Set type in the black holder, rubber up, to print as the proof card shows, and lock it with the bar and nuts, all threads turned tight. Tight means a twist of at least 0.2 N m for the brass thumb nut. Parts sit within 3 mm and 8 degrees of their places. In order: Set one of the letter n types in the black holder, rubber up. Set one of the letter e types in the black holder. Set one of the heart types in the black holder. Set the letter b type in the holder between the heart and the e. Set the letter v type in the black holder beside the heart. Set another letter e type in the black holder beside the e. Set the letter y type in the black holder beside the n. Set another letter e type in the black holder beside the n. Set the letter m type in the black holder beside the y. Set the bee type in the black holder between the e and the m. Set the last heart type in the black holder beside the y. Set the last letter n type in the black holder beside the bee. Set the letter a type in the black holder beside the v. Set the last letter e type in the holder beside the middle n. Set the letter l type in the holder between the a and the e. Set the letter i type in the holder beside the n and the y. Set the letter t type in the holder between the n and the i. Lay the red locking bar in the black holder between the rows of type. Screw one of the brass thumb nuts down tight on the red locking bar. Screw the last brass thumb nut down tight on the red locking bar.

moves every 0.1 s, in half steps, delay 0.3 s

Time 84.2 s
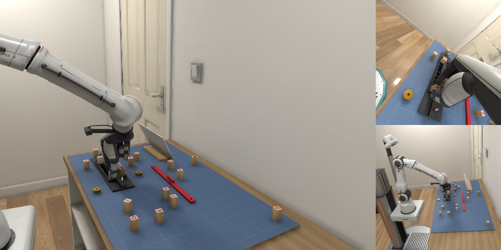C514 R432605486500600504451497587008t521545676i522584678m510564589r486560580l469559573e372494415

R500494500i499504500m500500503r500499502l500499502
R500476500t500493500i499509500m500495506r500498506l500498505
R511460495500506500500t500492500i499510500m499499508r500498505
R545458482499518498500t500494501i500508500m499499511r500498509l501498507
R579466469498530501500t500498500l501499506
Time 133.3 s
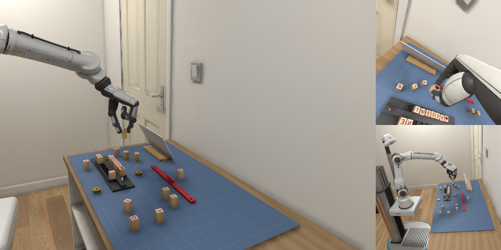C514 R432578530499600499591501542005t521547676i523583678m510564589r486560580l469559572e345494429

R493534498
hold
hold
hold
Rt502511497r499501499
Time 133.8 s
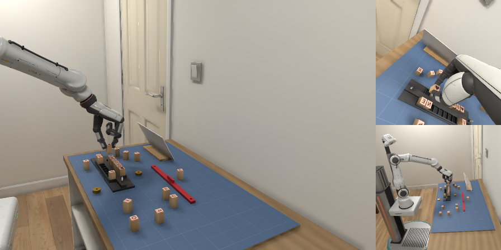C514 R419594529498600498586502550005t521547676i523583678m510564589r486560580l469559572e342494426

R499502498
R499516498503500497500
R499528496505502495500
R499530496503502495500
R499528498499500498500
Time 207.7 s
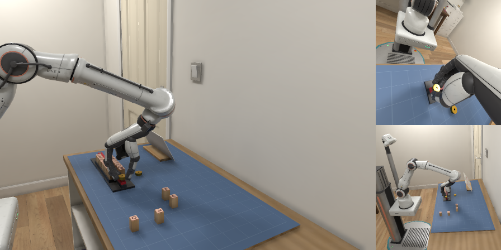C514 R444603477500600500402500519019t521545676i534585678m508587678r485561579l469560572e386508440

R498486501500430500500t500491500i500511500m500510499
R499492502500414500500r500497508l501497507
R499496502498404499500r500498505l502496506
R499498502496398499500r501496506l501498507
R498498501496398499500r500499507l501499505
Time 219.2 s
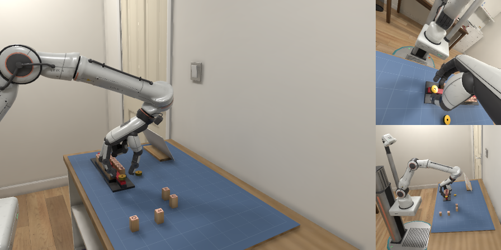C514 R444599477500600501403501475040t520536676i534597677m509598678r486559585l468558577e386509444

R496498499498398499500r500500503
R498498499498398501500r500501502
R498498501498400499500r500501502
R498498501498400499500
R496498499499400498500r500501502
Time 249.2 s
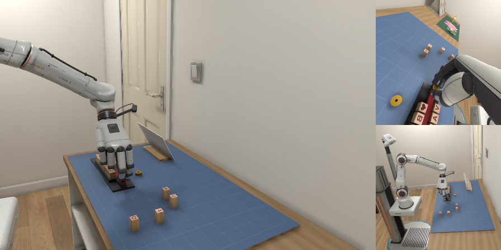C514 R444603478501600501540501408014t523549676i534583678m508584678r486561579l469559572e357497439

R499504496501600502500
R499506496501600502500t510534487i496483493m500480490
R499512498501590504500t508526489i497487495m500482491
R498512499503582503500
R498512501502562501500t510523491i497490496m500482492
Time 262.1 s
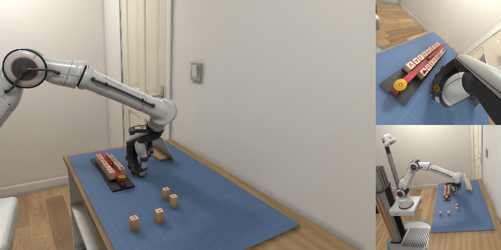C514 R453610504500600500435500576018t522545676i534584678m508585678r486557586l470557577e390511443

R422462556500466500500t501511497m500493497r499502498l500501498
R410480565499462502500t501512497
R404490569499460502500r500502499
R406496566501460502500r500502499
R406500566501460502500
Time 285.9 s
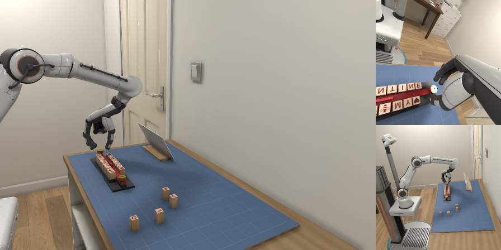C514 R406598540499600501401499512042t521534677i534598678m509598678r486557593l469555585e375511464

R499498496
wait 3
R497508497t501506500i500494500m500494500
R497520497499500498500t501511500i500488500m500489500
R499520498t500512500i500487500m500488500
R499510498t500511500i500488500m500488500
R499502498t500509500i500494500m500499500
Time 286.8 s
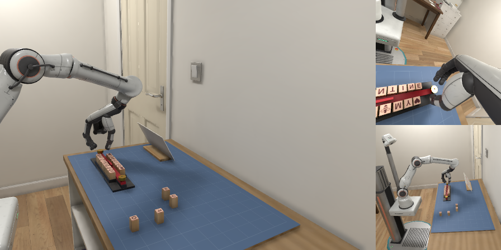C514 R406599540499600500401499512040t521535677i534597678m509597678r486557593l469555585e375511464

R499500498500502500500t500502499i499499499m499498499
R501502498500512500500t501508497i499497498m499496497r499501497l501501497
R499502496500528500500t501512495i498494497m499492496r500500496l501501496
R499500496502550499500t501511496i499494498m500493497r500500496
R499498496502568499500t501512496r500500496l501501496
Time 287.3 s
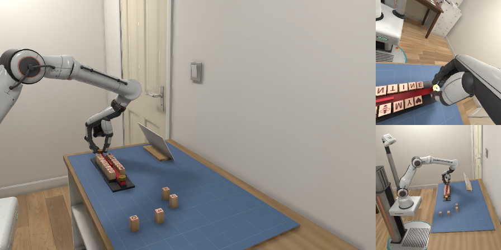C514 R406602540500600500401500513019t522546678i534584679m509587679r486557593l469555585e375512464

R499498496502582499500i499494498r500500496
R499498496502590499500m500493497r500501496l501501497
R499498496504590499500r500501496l500501497
R499498496503588497500
R499498496503582497500r499501496l500501497
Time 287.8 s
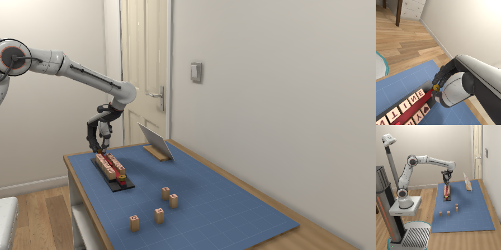C514 R406603540499600499421500561017t521546676i534584678m509586678r486557587l470557579e369504454

R497498497503574497500
R499498496501564498500t502512497r499501497l500501497
R499498496501554496500
R499498496501548496500r500502498
R499498496501542498500
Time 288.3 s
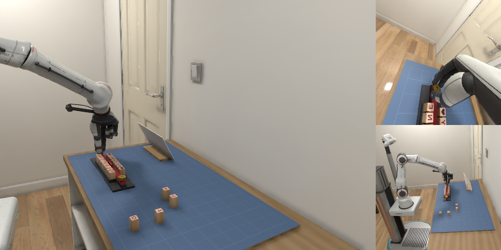C514 R405603540498600500488500599017t521547676i534583678m509586677r486558582l469559575e353496438

R499498496499536498500
R499500496499532498500
R499500496499530498500
R499498496499528498500
R499498496499528498500
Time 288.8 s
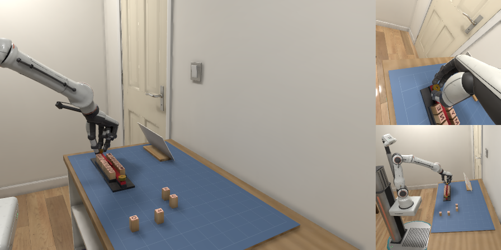C514 R405603540499600500532500595017t522547676i534584678m509587678r486560580l469559573e346494431

R499500496499528498500
R499500496499528498500
R499498498498530499500
R499498498498534501500
R499500496500538500500
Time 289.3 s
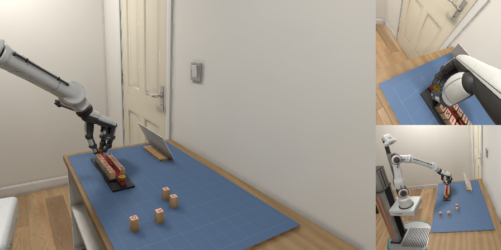C514 R405603540499600501557500582017t522547676i534584678m509587678r486560580l469559573e344494429

R499500496499546498500
R499498498498556499500
R499500498498570499500
R499500498498584499500
R499498498498592499500
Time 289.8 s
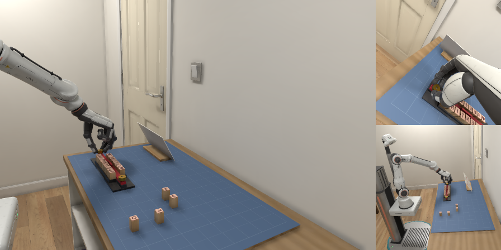C514 R405603540499600501582500558017t521548676i534584678m509587678r486560580l469559573e344494431

R502498499498596499500
R502500499496596501500
R499498498496598501500
R499498498498598501500
R501500498498596501500
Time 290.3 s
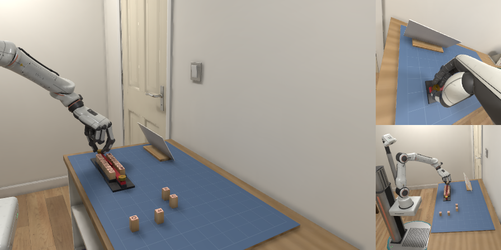C514 R405603540500600502598500482017t522547676i534584678m509586678r486560580l469559573e347497448

R501498498499598502500
R501498498499598502500
R501500498499598502500
R499498496499596502500
R499498496501598502500
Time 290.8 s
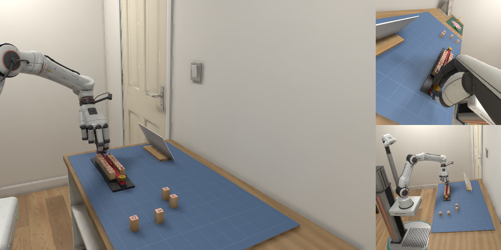C514 R405603540501600501545501411017t522547676i534584678m509586678r486560580l469559573e356510472

R501498496501598502500
R501498496501592504500
R499498496501586502500
R499498496502578501500
R499498496502568501500
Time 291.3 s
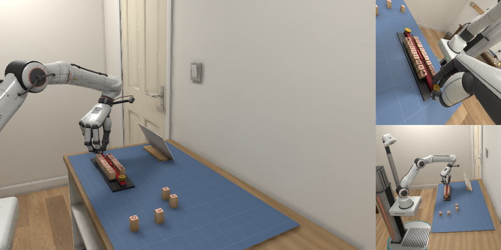C514 R406603540501600500455500411017t522547676i534584678m509586677r486560580l469559573e370522481

R499496496502552501500
R499498496504536501500
R499498496504518501500
R499496498
hold
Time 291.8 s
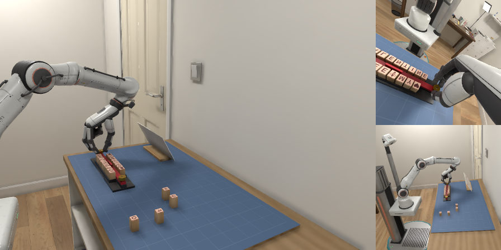C514 R406603540500600498408500460017t522547676i534584678m509586677r486560580l469559573e377520475

Rt500509497m500494498r499501499
Rt500508498i498496499m500495499
Rt500503499i499499499m500498499r500500499
R499496498t500499500i500501500m500500499r501500500
R499494498t500499500m500501499
R499492498t500498500i500501500m500502500
R499486498500490500500t500498500i500502500m500502500
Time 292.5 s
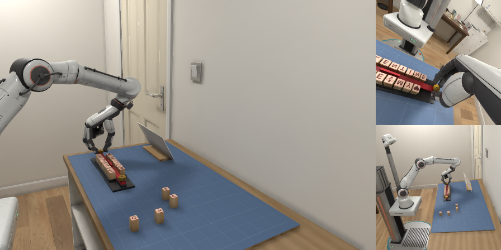C514 R406603540500600500406500467019t521546676i534585678m509587678r486560579l469559572e377519473

R499482498500478500500t500494500i500507500m500506500r499499502l500499502
R498484499500460500500t500491500i500512500m500509500r500496504
R498488499500442500500r499498508l501497507
R498494501498430499500r500499506l501498504
R498496501498424499500r500500504l501497505
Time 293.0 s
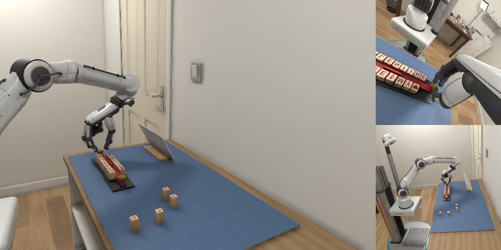C514 R406600540500600501410500456028t521541676i534590678m509592677r486560581l469559573e377519474

R498498499498416499500r500500503l501498504
R498500499498408499500r500500503
R496500499498404499500r500500503
R497498497498402499500r500500503l500500502
R497496497499402498500r500500503l500501502
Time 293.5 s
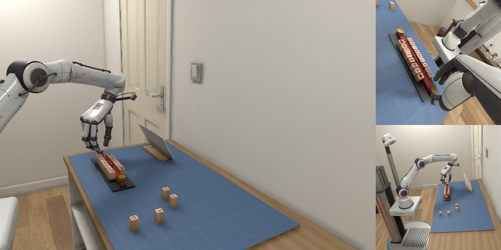C514 R406598540499600501462501408042t521535676i534598678m509598678r486557589l470555581e370521480

R498496499499402498500r500500503
R498498499499402498500l500501501
R497498497501404498500
R495496497501402498500
R495496497501402498500
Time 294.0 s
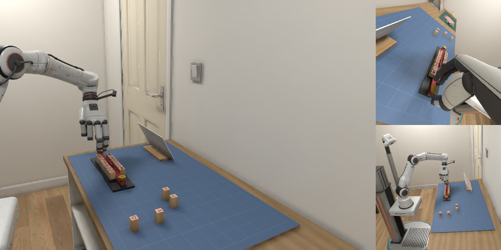C514 R406598540499600500551501414042t521535676i534598678m509598678r486557593l470555584e357510472

R497498497501404498500
R497498497502402499500
R497498497502404499500
R497498495504408499500
R497498495504420501500
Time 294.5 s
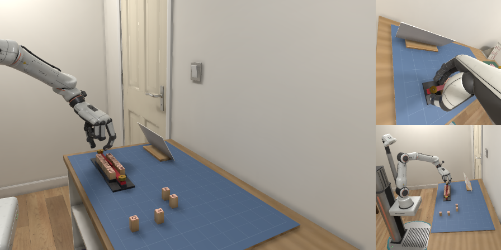C514 R405599540499600499599501489042t521535676i534598678m509598678r486557594l469555584e347497448

R499498496502432501500
R501498498502446499500
R501496498504456499500
R501496496504462501500
R501498496502466501500
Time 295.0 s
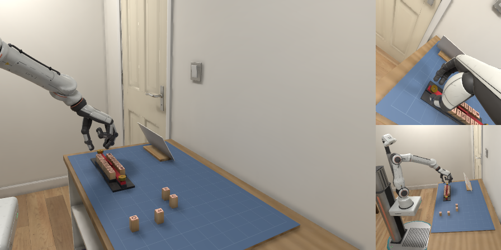C514 R405599540499600499579501561042t521535676i534598678m509598678r486557594l469555584e343494430

R501498498502468501500
R501498498502470501500
R501498498502470501500
R501500498502470501500
R501500498501470502500
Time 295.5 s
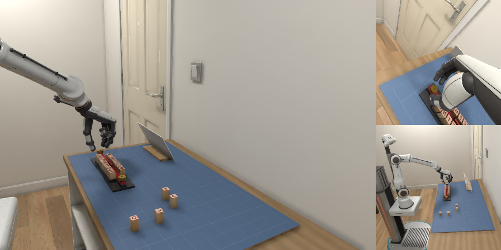C514 R405598539500600500553500585042t521535676i534598678m509598678r486557594l469555584e343494427

R501500498500468500500
R499498498501462502500
R501498498501458502500
R502498499502454501500
R501498498502448501500
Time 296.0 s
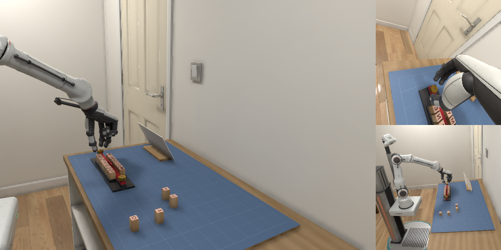C514 R405599539500600500525500597042t521535676i534598678m509598678r486557594l469555584e345494429

R501500498500438500500
R501500498498432501500
R501500498499424502500
R503500497499418502500
R503502497499414502500
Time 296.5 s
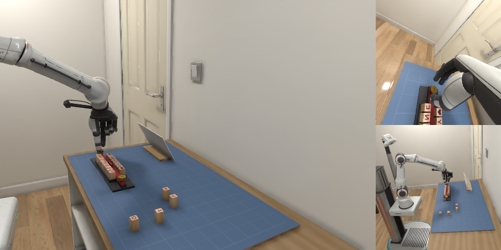C514 R405598540501600501474500597042t521535676i534598678m509598678r486557594l469555584e352495436

R501502498497412503500
R501502498496416501500
R499500498496424501500
R499500498496444501500
R499500498496464501500
